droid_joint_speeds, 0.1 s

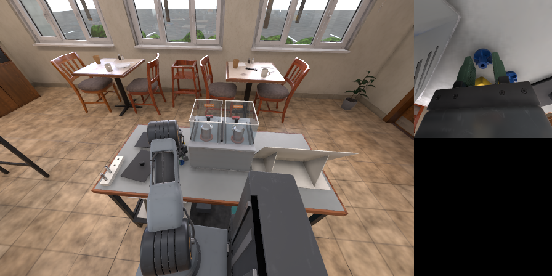R joints 74 59 80 -5 46 -32, 188 -501 771, -8 7 -99, 62 78 0, 34. Torso joints 495. Base. Head -83 43. Camera -50 84 1529, 9 -73 -68, -99 -12 0

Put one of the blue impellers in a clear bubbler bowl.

[0.00, 0.01, -0.02, 0.00, 0.02, 0.00, 1.00, 0.000, 0.000, 0.000, 0.00, 0.00, 0.00]
